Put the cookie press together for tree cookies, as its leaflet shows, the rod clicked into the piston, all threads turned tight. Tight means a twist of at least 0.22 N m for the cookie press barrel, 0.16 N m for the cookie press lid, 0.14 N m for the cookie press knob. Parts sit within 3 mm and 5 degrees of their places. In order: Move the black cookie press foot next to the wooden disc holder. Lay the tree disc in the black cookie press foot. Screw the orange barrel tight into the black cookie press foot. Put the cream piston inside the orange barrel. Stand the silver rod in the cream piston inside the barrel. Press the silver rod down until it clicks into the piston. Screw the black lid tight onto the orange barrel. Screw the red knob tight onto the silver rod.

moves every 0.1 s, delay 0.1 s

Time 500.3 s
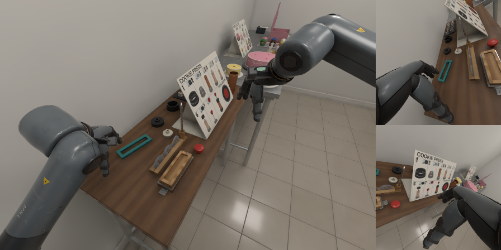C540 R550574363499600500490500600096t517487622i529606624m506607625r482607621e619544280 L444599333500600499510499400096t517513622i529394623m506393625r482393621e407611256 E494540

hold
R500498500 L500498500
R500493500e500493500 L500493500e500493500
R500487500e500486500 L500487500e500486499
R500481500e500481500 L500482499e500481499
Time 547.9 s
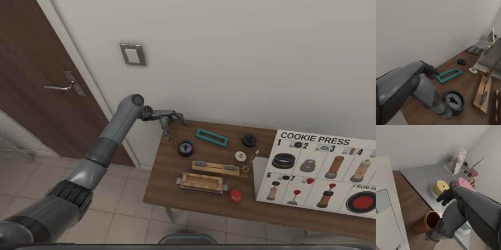C553 R692631286500600500599500512080t516498624i528595625m506595625r487540567e625528228 L489652359551574457435500424092t517507624i529399625m506399625r487460567e428611276 E500553

R500500500
hold
R501504499t500505500i500495500m500495500 L503506496t500497500i499505500m500504500
R503511497500501500500 L507516490
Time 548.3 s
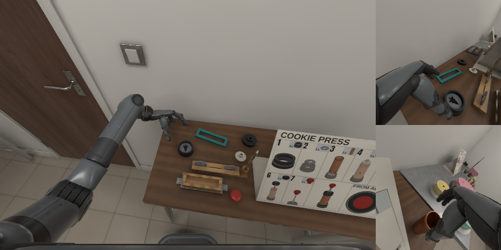C553 R692631286500600500599500512080t516498624i528595625m506595625r487540567e625528229 L489652359551574457435500424092t517507624i529399625m506399625r487460567e428611276 E500553

R504518495t500505500i500495500m500495500 L512525485t500496500i500505500m500504500
R504522495t500504500i500495500m500495500e504503521 L515529483t500496500i500505500m500505500
R503521496t500504500i500495500m500495500e503503521 L516528484t500496500i500505500
R500518498t500504500i500495500m500495500 L514523487t500497500i500505500m500505500
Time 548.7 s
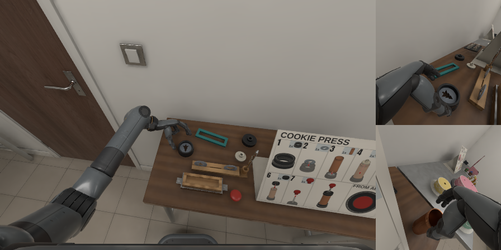C553 R693639285500600500599500511067t517505624i527587625m506588625r487540567e626529235 L495663352551574457435500424079t517502624i528407625m506405625r487460567e431614272 E500553

R499513500t500504500i500495500m500495500 L511517490t500497500i500505500m500505500
R499508500t500504500i500495500m500495500 L507510494t500497500i500505500m500505500
R500504499t500504500i500495500m500495500 L504505496t500499500i500505500m500505500
Rt500504500i500495500m500495500 Lt500502500i500505500m500505500
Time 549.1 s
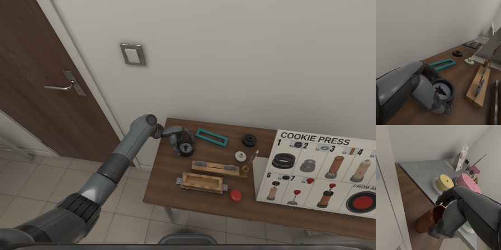C553 R693644285500600500599500511056t517509624i527581625m506582625r487540567e627530240 L499670349551574457435500424070t517498624i527413625m506411625r487460567e433616269 E500553

Rt500499500i500495500m500495500 L500501500i500505500m500505500
R500500500500500501500i500495500m500495500 Li500505500m500505500
Ri500495500m500499500 Li500505500m500505500
Ri500495500m500501500 Lt500501500i500499500m500505500
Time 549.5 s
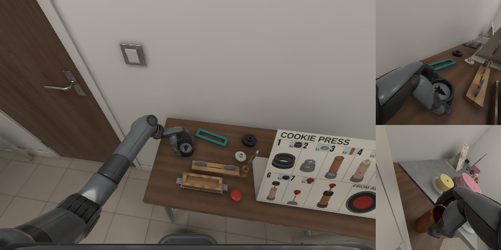C553 R693644284499600500599501511051t517508624i526575625m506576625r487540567e627530240 L499670349552574457435501424068t517501624i527418625m506415625r487460567e434616269 E500553

Ri500495500 Lm500505500
Rt500507500i500498500m500497500 Lt500493501i500504500m500503500r500500499
Rt501516499i500496499m500492498r500500498 Lt500483501i499509499m500506499r500500497
Rt501523497i499492498m500489497r500500497 Lt500476500i499512499m500510498
Rt502522497i499490497 Lt500478500i499510499r500500497
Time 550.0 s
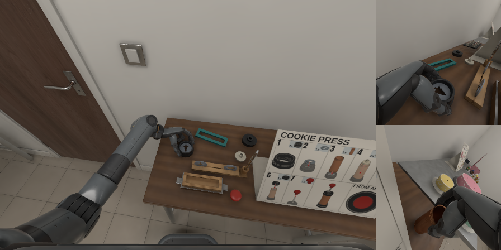C553 R693644284499600500599501511048t516510624i526573625m506575625r487540566e627531240 L499670349552574457435501424065t517500624i527420625m506417625r487460565e434616269 E500553

R500493501t502523497i499487497m500488497r500500497 Li499511499m500511498r500500497
R500480501r500500497 Lr500500497
R504469508500499500500i499488498r500500497 Lr500500497
R511463521500497500500r500500497
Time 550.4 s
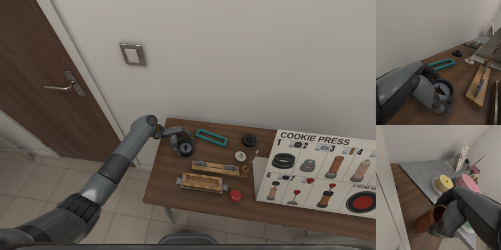C553 R693641285499600500599501511047t517511624i526573624m506575624r487540562e626529237 L499670348551574457435500424063t518499624i527421625m506417625r487460562e433616269 E500553

R516465535500496500500 Lr500499497
R517470543500495500500r500501497
R514474548500495500500
R508475549500495500500 Lm500510498r500499499
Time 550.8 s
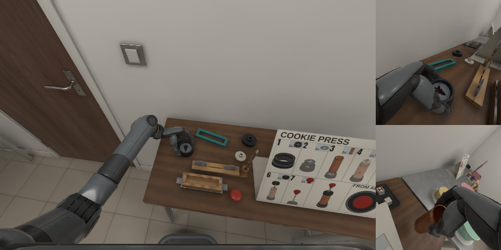C553 R700626298500600500599500516047t517511624i526572625m506575625r487541559e627529239 L499670349551574457435500424063t517499624i527421625m506417625r487459558e434616269 E500553

R498475549500496500500r500501499
R488474548500496499500
R479476544500495499500
R471478540500495499500
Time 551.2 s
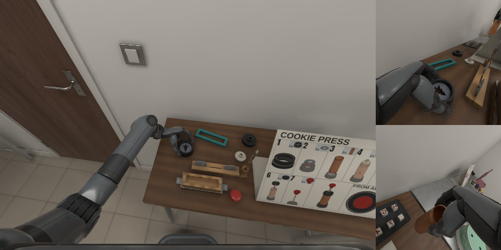C553 R699615319499600500597501523047t517511624i526572625m506575625r487542557e627531248 L499670348551574457435500424063t517499624i526421625m506417625r487458557e433616269 E500553

R464480537500495499500
R459482534500495500500
R456485530500495500500
R454488526500495500500
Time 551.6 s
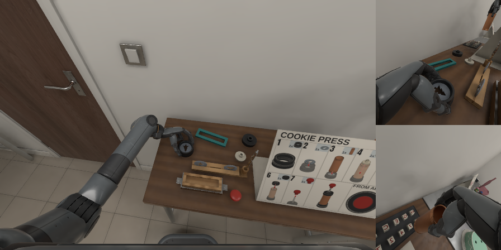C553 R685607335500600500595500530047t517511624i526572625m506575625r487542557e626530251 L499670348551574457435500424063t517499624i526421625m506417625r487458557e433616269 E500553

R452491524500495500500
R449493522500495500500e497493507
R448496519500495500500e497493507
R447498517500495500500e498497508
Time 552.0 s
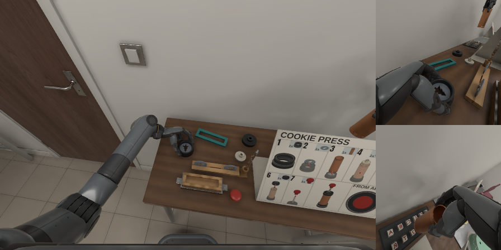C553 R664604346500600500593500537047t517511624i526572625m506575625r487542557e625528254 L499670349551574457435500424063t517499624i526421625m506417625r487458557e433616269 E500553

R447501513500495500500
R447502511500494500500
R446503510500494500500
R445504508500494500500
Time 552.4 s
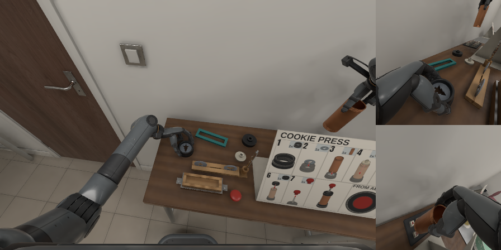C553 R641604353500600500589500545047t517511624i526572625m506575625r487542557e625527257 L499670348551574457435500424063t517499624i526421625m506417625r487458557e434616269 E500553

R446505505500494500500
R445505503500494500500
R445506501500494500500
R445507499500494500500e492497520
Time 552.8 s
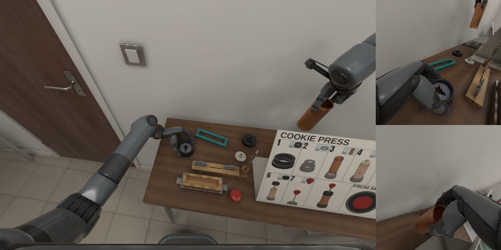C553 R617607356500600500585500553047t517511624i526572625m506575625r487542557e623527263 L499670348551574457435500424063t517499624i526421625m506417625r487458557e434616269 E500553

R446507497500494500500
R445507497500494500500
R446508495499494501500
R446508494499494501500
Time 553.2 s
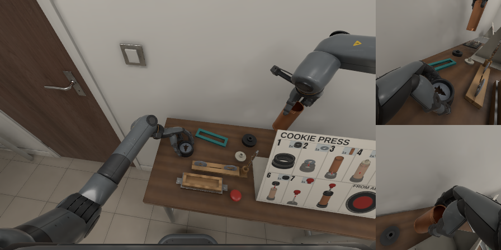C553 R593610355500600500580499560047t517511624i526572625m506575625r487542557e620527272 L499670348551574457435500424063t517499624i526421625m506417625r487458557e434616269 E500553

R447507494500494500500
R446507493500493500500
R446507494500493500500e478501530
R446508494500494500500
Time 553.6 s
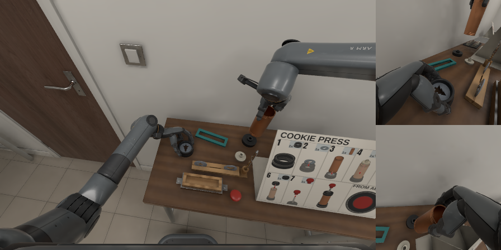C553 R569613352500600500574500567047t517511624i526572625m506575625r487542557e613528284 L499670348551574457435500424063t517499624i526421625m506417625r487458557e434616269 E500553

R445507494500494501500
R446507495500493501500
R447507496500493500500
R446507497500493500500
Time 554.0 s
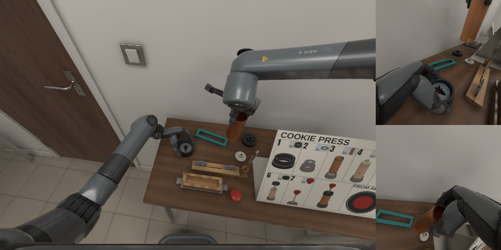C553 R545617350500600500567500574047t517511624i526572625m506575625r487542557e601530298 L499670348551574457435500424063t517499624i526421625m506417625r487458557e434616269 E500553

R445507498500493500500
R446507499500493500500
R446509500500493501500
R447512501500493501500
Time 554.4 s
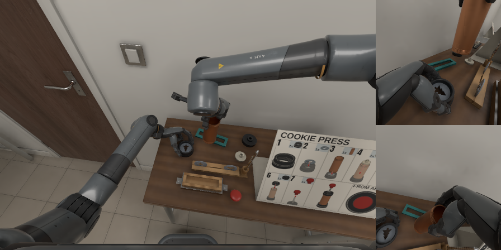C553 R521620349500600499559500581047t517511624i526572625m506575625r487542557e584535309 L499670348551574457435500424063t517499624i526421625m506417625r487458557e434616269 E500553

R453517501500493501500
R466521501501494500500
R480521501501496500500
R493518501500498501500 Lt499479500i500510499r500499499
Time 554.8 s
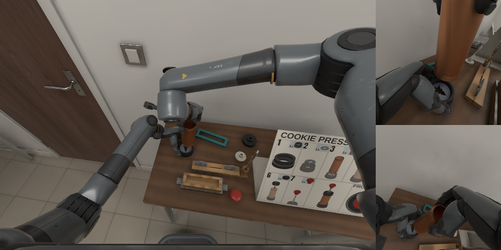C553 R501628349500600500551500586047t517511624i526572625m506575625r487542557e568542314 L500670348551574457435500424063t517499624i526421625m506417625r487458557e434616269 E500553

R500513500500499501500
hold
hold
hold
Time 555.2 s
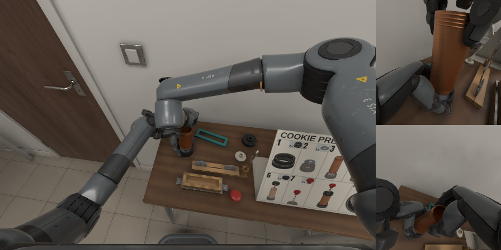C553 R499633349500600500549501587047t517511624i526572625m506575625r487542557e565545315 L499670348551574457435500424063t517499624i526421625m506417625r486457556e434616269 E500553

hold
R499501501500500499500
R497502501499500498500
R497503500499500498500
